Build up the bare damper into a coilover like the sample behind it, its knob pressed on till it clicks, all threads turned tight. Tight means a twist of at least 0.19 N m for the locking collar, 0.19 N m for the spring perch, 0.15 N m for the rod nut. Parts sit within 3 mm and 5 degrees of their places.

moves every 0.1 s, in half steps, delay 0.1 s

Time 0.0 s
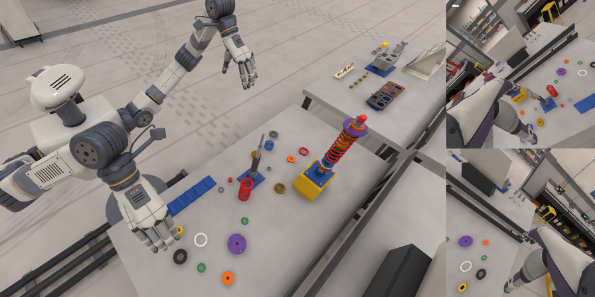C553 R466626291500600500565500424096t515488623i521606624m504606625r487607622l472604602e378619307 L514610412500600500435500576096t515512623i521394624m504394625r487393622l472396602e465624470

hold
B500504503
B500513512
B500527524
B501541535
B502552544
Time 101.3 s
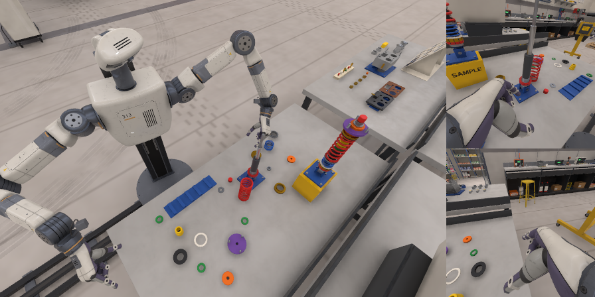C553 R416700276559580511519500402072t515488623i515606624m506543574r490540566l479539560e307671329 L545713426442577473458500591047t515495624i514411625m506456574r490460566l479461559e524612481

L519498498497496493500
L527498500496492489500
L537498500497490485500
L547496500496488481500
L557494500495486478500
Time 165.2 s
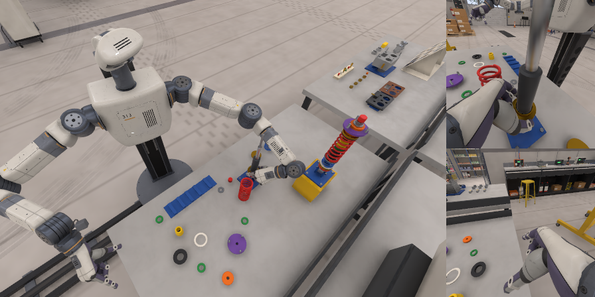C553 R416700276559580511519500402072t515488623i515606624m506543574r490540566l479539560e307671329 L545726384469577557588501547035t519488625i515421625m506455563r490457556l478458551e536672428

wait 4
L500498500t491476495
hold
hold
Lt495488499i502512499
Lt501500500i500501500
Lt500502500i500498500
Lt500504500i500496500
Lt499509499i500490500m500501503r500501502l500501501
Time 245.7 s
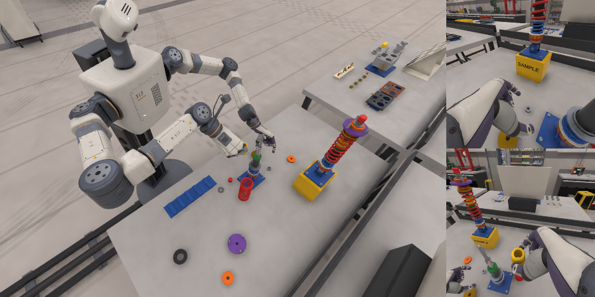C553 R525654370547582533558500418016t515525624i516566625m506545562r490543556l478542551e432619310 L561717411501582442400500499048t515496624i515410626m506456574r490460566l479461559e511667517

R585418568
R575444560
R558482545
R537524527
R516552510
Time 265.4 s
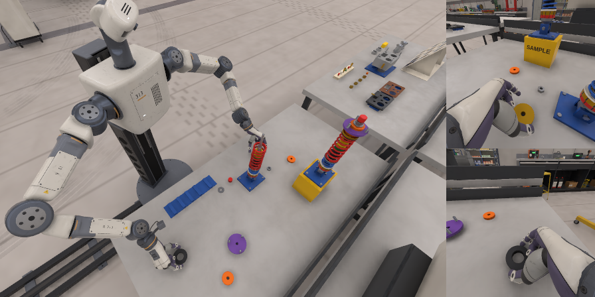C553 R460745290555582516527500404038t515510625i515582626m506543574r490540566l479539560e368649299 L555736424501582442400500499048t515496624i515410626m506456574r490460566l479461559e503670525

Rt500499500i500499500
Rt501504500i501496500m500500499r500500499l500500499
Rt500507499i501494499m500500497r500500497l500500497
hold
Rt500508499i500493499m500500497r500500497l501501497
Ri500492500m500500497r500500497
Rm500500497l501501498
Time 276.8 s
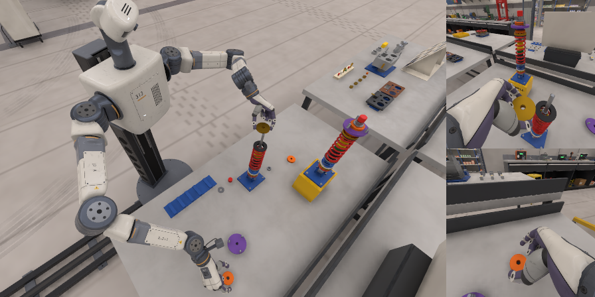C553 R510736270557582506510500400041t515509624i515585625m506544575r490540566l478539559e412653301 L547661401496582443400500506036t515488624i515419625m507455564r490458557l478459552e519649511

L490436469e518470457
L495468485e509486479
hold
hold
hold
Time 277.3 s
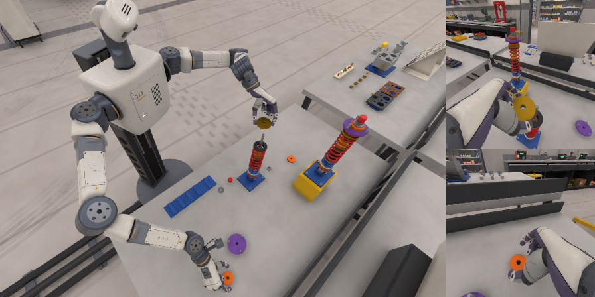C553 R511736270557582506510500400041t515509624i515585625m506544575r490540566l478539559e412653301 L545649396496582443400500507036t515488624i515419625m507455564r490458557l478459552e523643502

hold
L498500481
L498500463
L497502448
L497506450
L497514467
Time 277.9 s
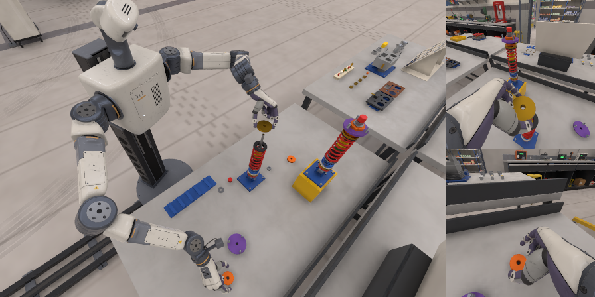C553 R510736270557582506510500400041t515509624i515585625m506544575r490540566l478539559e412653301 L545649390496582443400500508036t515488624i515419625m507455564r490458557l478459552e525643497

L497524487
L500538500
L500550502
L500568500
L500580500e490534516
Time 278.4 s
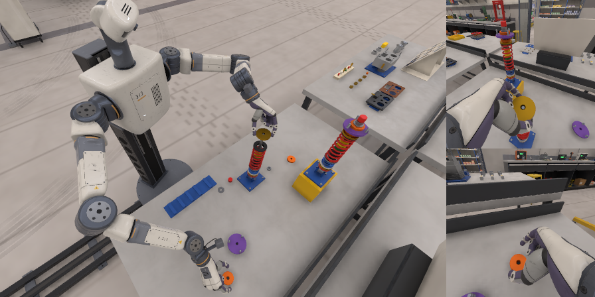C553 R510736270557582506510500400041t515509624i515585625m506544575r490540566l478539559e412653301 L545656386496582443400500508036t515488624i515419625m507455564r490458557l478459552e525647494

L500572500e491530512
L502554500e494520511
L500536500
L500524500
hold
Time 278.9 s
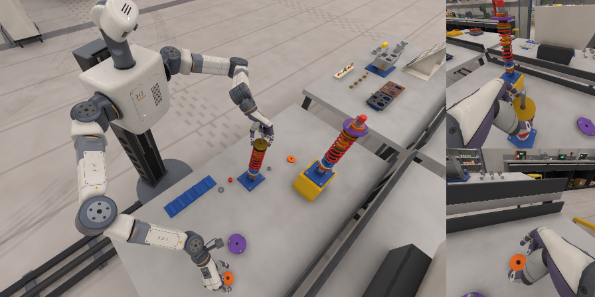C553 R510736270557582506510500400041t515509624i515585625m506544575r490540566l478539559e412653301 L545671386496582443400500508036t515488624i515419625m507455564r490458557l478459552e523653496

hold
hold
L500502500t501496500i500504500
Lt500501500i500501500
Lt500502500i500498500
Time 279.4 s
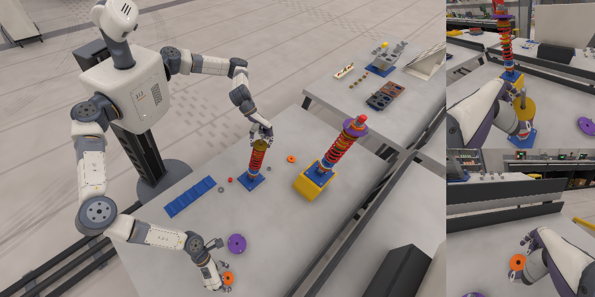C553 R510736270557582506510500400041t515509624i515585625m506544575r490540566l478539559e412653301 L545673386496582443400500507036t516488624i515419625m507455564r490458557l478459552e523654497

Lt499504500i500496500
Lt499508500i500491500m500501503r500500502l500500502
Lt499506500m500501505r500502503l500500503
Li500496500m500500506r500501506l500500503
Lm500500506l501503504
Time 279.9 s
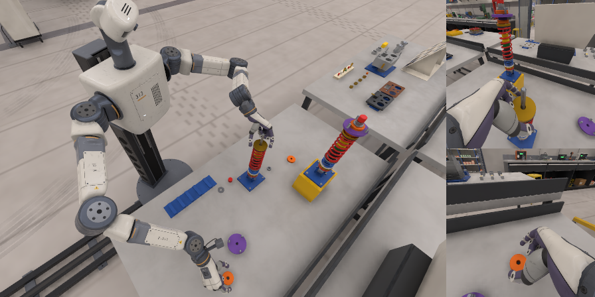C553 R510736270557582506510500400041t515509624i515585625m506544575r490540566l478539559e412653301 L545673386496582443400500507048t515496625i515410625m507456568r490459560l478459554e523654497

Lm500500505r500500504l501502503
Ll501501503
Lr500500502
hold
Ll500500501
R500504500 L501500504
R500520500 L502496521
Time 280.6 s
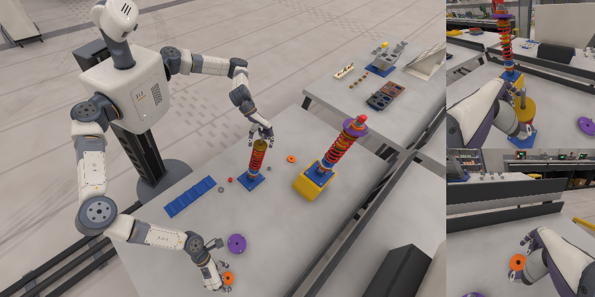C553 R510736270557582506510500400041t515509624i515585625m506544575r490540566l478539559e412653301 L545673386496582443400500508048t515497624i515410625m507456574r490460566l479461559e523654497

R500536502 L505496542
R500544502 L514504558
R500538502t500505500i500495500 L529518562t500496500i500505500
R500524502 L550546552500496500500
Ri500495500 L571574542500492500500t500499500i500501500
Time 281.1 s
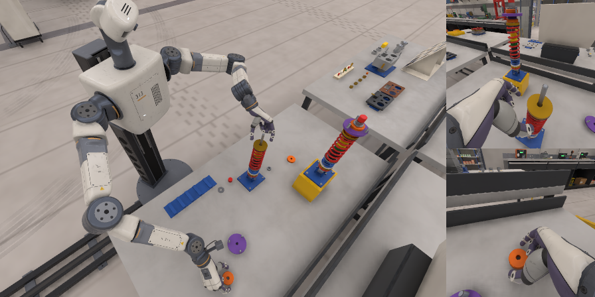C553 R510744271557582506510500400038t515511624i515583625m506544575r490540566l478539559e413658303 L548675397496582443400500507045t515495624i515413625m507456574r490460566l479461559e520653506

Rt500503500i500495500 L584594535500486500500t500495500i500504500r500500499l500500499e486524519
R500500498t500503500i500495500 L591600534500480500500t500498500i500501500r500500501l500500501e488526508
Rt500503500i500495500 L595604535500476500500t500497500i500504500r499500500l500500499e493528494
Rt500504500i500495500 L593604535500474500500t500501500i500499500r500500501l500500501
Rt500504500i500495500 L593604533500472500500
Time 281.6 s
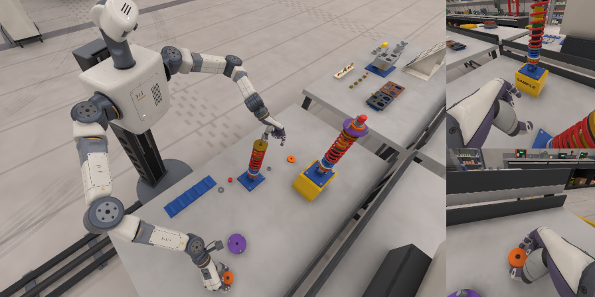C553 R510745271557582506510500400029t515516624i515575625m506544575r490540566l478539559e414659304 L572700407505582443400499491040t515491625i515417625m507456574r490460566l479461559e516661510

Rt500502500i500498500r500500499 L593602533500472500500t500501500i500498500
Rt500506499i500494499m500500497r500500497l501501498 L595604533500470498500
Rt500507499 L593604533500470498500
Rt501508499i501492499m500500497r500500497l501501497 L589600532500470498500e501538441
Rm500500497r500500497 L585594531500472500500
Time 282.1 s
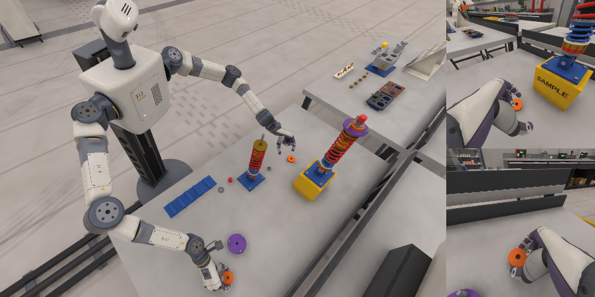C553 R510745271557582506510500400027t515517624i515574625m506544572r490540564l479539557e414659304 L593723414517582445404500470041t515492625i515415625m507456574r490460566l479461560e515669503

Rm500500497r500500497l500500498 L569574523500476498500
Rt500508499m500500497r500500497l500500498 L546550514500484500500
L523524505500490498500
Rm500500497r500501498l500501498
hold
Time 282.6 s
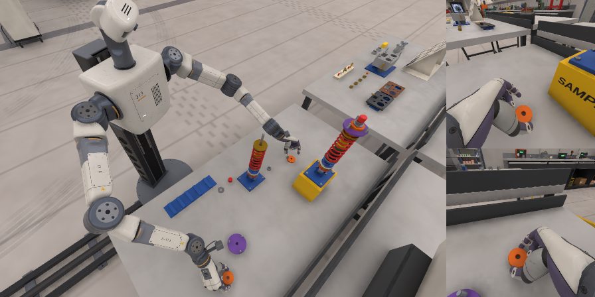C553 R510745271557582506510500400027t515517624i516574626m506544568r490540560l479540554e414659304 L605737419524582448410500457041t515492625i515415625m507456574r490460566l479461560e515675491

hold
Rm500501498r500501498l500501499
R500496500
R501482504
R504462511e490472490
R508446530e493460486 L500500500
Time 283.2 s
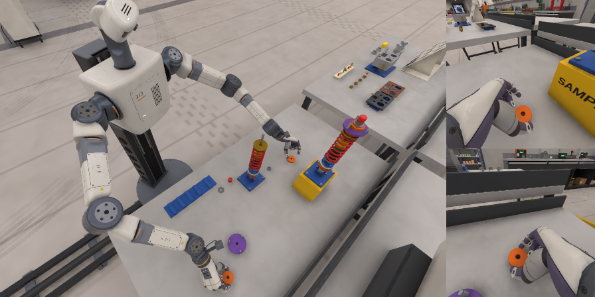C553 R511742271557582505510500400028t515517624i516574626m506545564r490542557l478542552e413657303 L605736418525582449410500457041t515492625i515415625m507456574r490460566l479461560e515676490

R512438550500498500500
R517428573500496500500
R521420589500494500500
R525418600500492500500e501462494
R527416600500490500500e511456496
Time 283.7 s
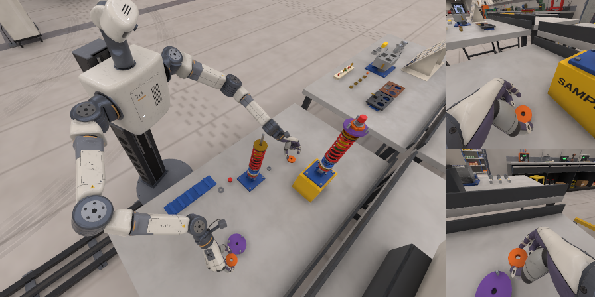C553 R515724289557582507513500401028t515517624i516574626m506545564r490542557l478542552e411648300 L605736418525582449410500457041t515492625i515415625m507456574r490460566l479461560e515676490

R527416602500486500500
R527416602502486500500
R527414600502486500500e523460505
R527414602500484500500e531460509
R527416602500484500500e534462512
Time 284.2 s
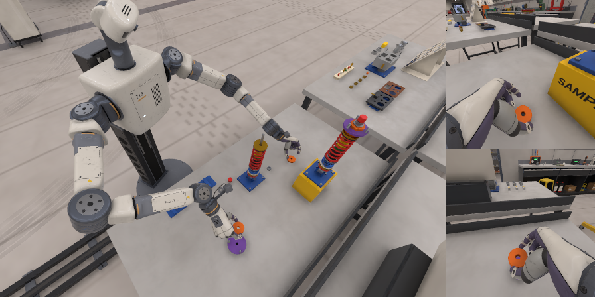C553 R520705311556582513523500403028t515517624i516574626m506545564r490542557l478542552e415640300 L605736418525582449410500457041t515492625i515415625m507456574r490460566l479461560e515676490

R527418602500484500500e536462514 Le500498498
R527416600500484500500e539460517
R527414602500482500500e539456519
R525414602502482500500e542456524
R527414602502482500500e545452528
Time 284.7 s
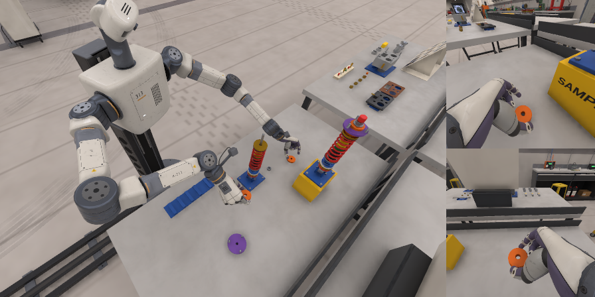C553 R526685336554582520536500407028t515517624i516574626m506545564r490542557l478542552e424630304 L605737418525582449410500457041t515492625i515415625m507456574r490460566l479461560e515675490

R527414600500484500500
R527416600500484500500
R525416600500482500500
R525416600500482500500e544452542
R524418595500482500500e543450546
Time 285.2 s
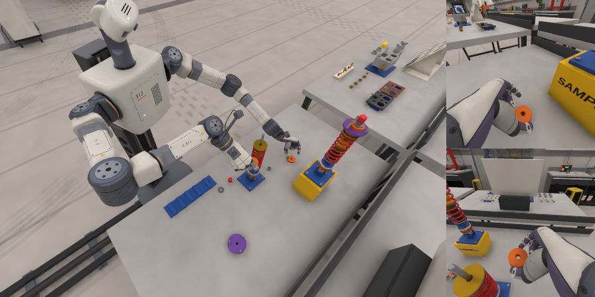C553 R533662364550582529550500413028t515517624i516574626m506545564r490542557l478542552e437617314 L605737418525582449410500457041t515492625i515415625m507456574r490460566l479461560e515675490

R523424591500484500500e541454548
R519442570500488500500
R514458548500490500500
R507480522
hold
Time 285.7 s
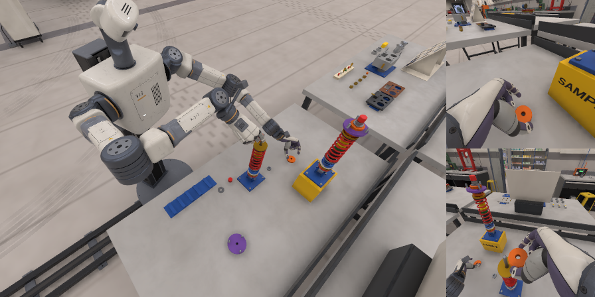C553 R537649380546582533558500419028t515517624i516574626m506545564r490542557l478542552e444610322 L605737419525582449410500457041t515492625i515415625m507456574r490460566l479461560e515675490

hold
hold
R500500500
R507500506
R521500515
R534502524
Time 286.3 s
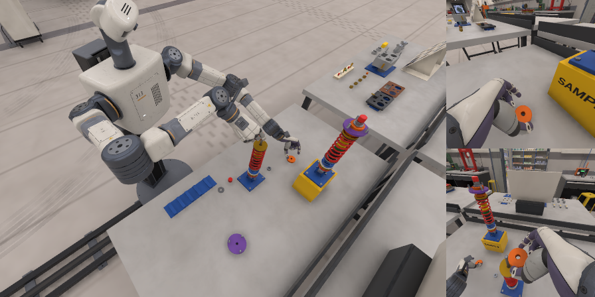C553 R538649380546582533558500419028t515517624i516574626m506545564r490542557l478542552e445610324 L605736418525582449410500457041t515492625i515415625m507456574r490460566l479461560e515675490

R537508527
R528516521
R514522509
R502532502e504510501
R498550498e503518497
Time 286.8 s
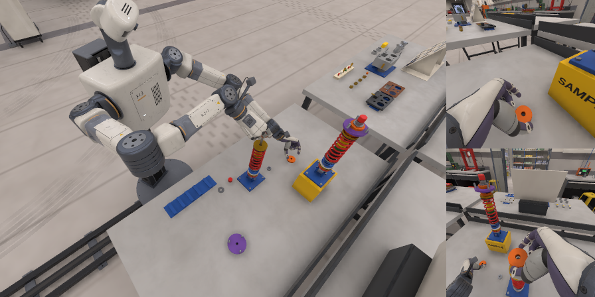C553 R544652385546582533559500419028t515517624i516574626m506545564r490542557l478542552e450612328 L606737419525582449410500457041t515492625i515415625m507456574r490460566l479461560e515675490

R500566500e507530497
R500574500e509538498
R500562502e507534497
R500542500e504522499
R500520500e502508500
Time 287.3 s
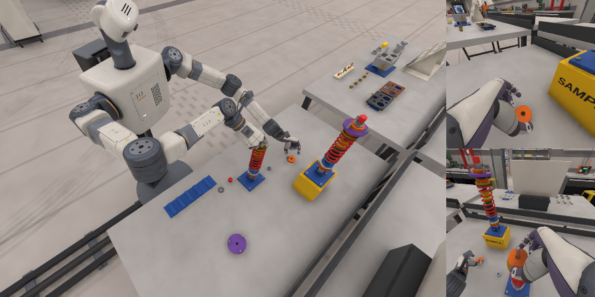C553 R544666385546582533559500419028t515517624i516574626m506545564r490542557l478542552e452619328 L606737418525582449410500457041t515492625i515415625m507456574r490460566l479461560e515675490

R500508500
hold
R500500500t501508499r499501500
hold
Rt501506500i500494499
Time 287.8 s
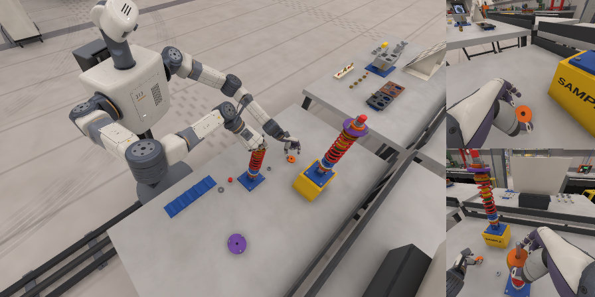C553 R544669385546582533559500419028t515517624i516574626m506545564r490542557l478542552e452620328 L605736418525582449410500457041t515492625i515415625m507456574r490460566l479461560e515675490

Rt500502500i500498500r501500500
Rt499499500i500501500r501499500
Rt499497500i500503500
Rt499495500i500505500
Rt500493500i500509500m500499504r500499503l500499502
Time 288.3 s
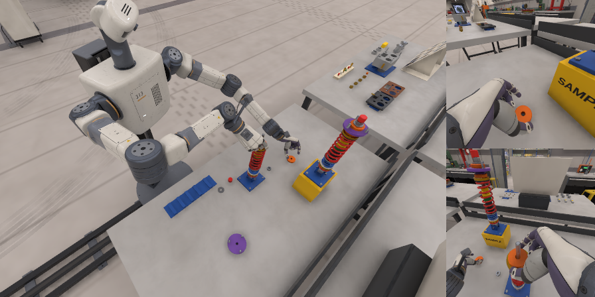C553 R544669385546582533558500419033t515514625i515577626m506545564r491541558l478542552e452620328 L605736418525582449410500457041t515492625i515415625m507456574r490460566l479461560e515675490

Rt500496500i500507500m500499507r500498503l501497503
Rm500499507r499499505l500499503
Rm500500505r499500504
Rm500500503r500501503l500500502
Rm500500502r500500502
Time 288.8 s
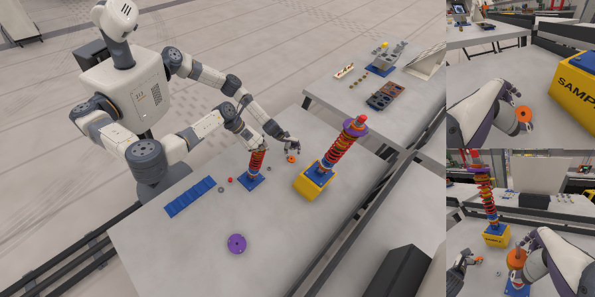C553 R544669385546582533558500419039t515509625i515584626m506544572r490540563l478540556e452620328 L605736418525582449410500457041t515492625i515415625m507456574r490460566l479461560e515675490

Rr500500502l500500502
Rr500500502l500500502
hold
R495492497
R484476488l501500501
R475472474t500487500i500513500
R471488457t500482500i500517500
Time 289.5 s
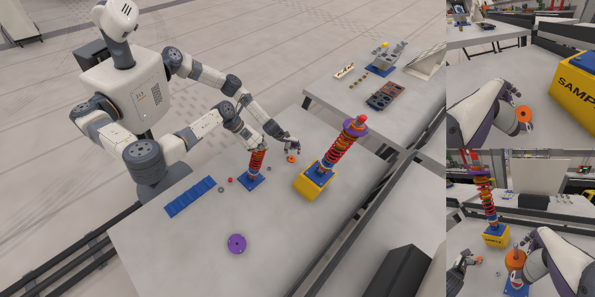C553 R542666383547582533558500419040t515509625i515585626m506544574r490540566l479539559e451619327 L606737419525582449410500457041t515492625i515415625m507456574r490460566l479461560e515675490

R471520436i500514499e457508454
R475554417502502500500e450528446
R476580403e447542445
R476590394500504500500e441552444
R475592392e439550450
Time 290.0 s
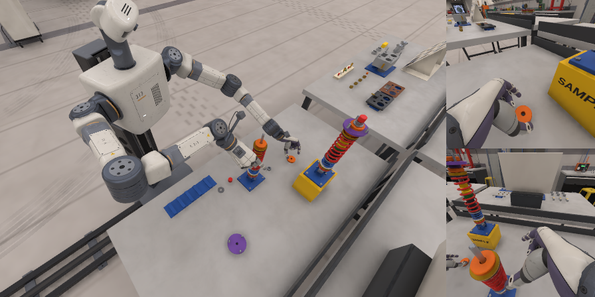C553 R535678363547582533557500418066t515492624i515601625m506544574r490540566l479539559e437625313 L605737418525582449410500457041t515492625i515415625m507456574r490460566l479461560e515675490

R472592394500504500500e440550456
R474592394e439548460
R474590394500504500500e445546470
R476590394500504500500e448544474
R474592394500504500500e451544479
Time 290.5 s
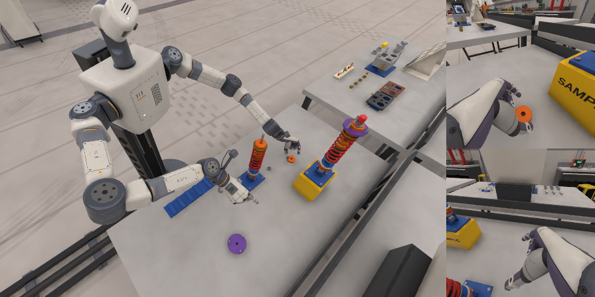C553 R529700337548582532555500417066t515492624i515601625m506544574r490540566l479539559e423636304 L605737418525582449410500457041t515492625i515415625m507456574r490460566l479461560e515675490

R474592394500504500500e456544484
R474590394498504500500e460538487
R476588396498506500500e469540493
R475588398e474542496
R480572414500504498500e480536500
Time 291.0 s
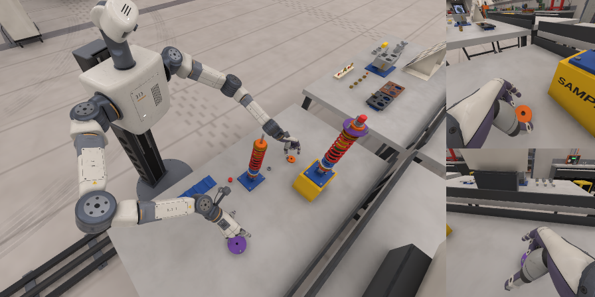C553 R524720314548582530552500415066t515492624i515601625m506544574r490540566l479539559e416645301 L605736418525582449410500457041t515492625i515415625m507456574r490460566l479461560e515676490

R484556435e487528501
R492532461
R497514485500502500500
hold
hold
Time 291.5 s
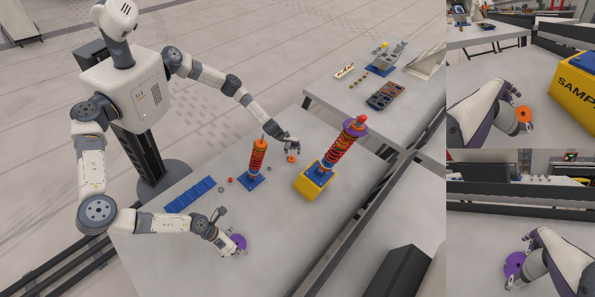C553 R521730302550582529551500414066t515492624i515601625m506544574r490540566l479539559e413651301 L605736418525582449410500457041t515492625i515415625m507456574r490460566l479461560e515675490

hold
hold
R500514500
R498530502
R498542502
R500540500
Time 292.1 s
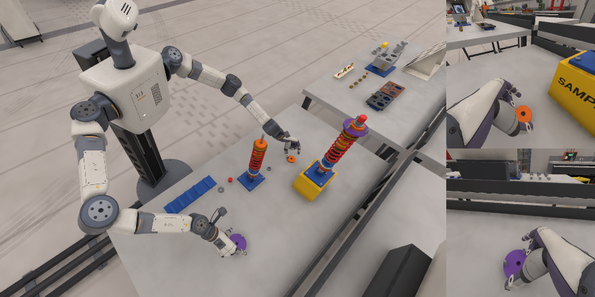C553 R521735302549582529551500414066t515492624i515601625m506544574r490540566l479539559e413654302 L605737418525582449410500457041t515492625i515415625m507456574r490460566l479461560e515675490

R500540500
R500538500
R500534500
R500530500e508516508
R500520502
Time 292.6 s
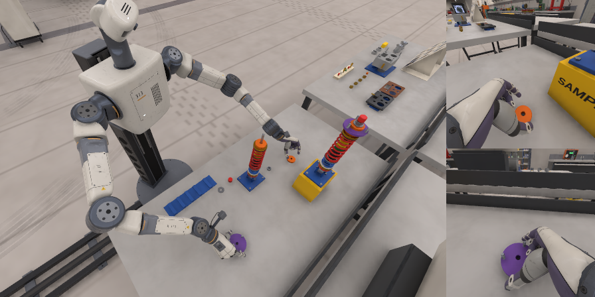C553 R521743302549582529551500414066t515492624i515601625m506544574r490540566l479539559e415660305 L605737418525582449410500457041t515492625i515415625m507456574r490460566l479461560e515675490

R500508500
hold
Rt500506500i500494500
hold
Rt500505500i500495500
Rt500505500i500495500
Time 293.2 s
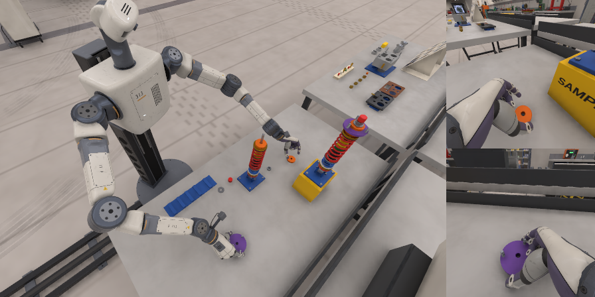C553 R521744302550582529551500414057t515498624i515595625m506544574r490540566l479539559e415661305 L605736418525582449410500457041t515492625i515415625m507456574r490460566l479461560e515675490

Rt500505500i500494500
Rt500505500i500499500
Ri500496501
Rt500509501i500491501m500500498r500500498l500500498
Rt501513501i501484501m500500497r500500497
Rm500500497l501500497
Rt501514501m500500497r500500497
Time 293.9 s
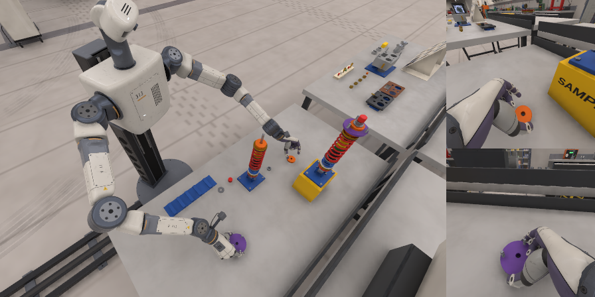C553 R521744302550582529551500414052t515501624i515592625m506544572r490540564l479540558e415661305 L605736418525582449410500457041t515492625i515415625m507456574r490460566l479461560e515675490

Rm500500497r500500497l501500498
Rm500500497r500500497l500500498
hold
Rm500500497r500500497l500500498
hold
Rm500500497r500501497l500501498
hold
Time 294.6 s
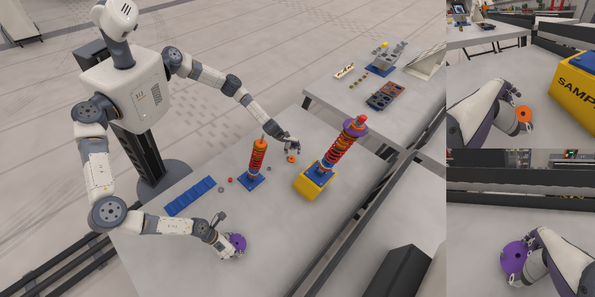C553 R521744302549582529551500414052t515501625i515592626m506544565r491540558l479540553e415661305 L605736418525582449410500457041t515492625i515415625m507456574r490460566l479461560e515675490

R500488502m500501498l500501499
R501470504r499501499l500501499
R505448515
R508434530500498500500
R510420549r500502499e499454487
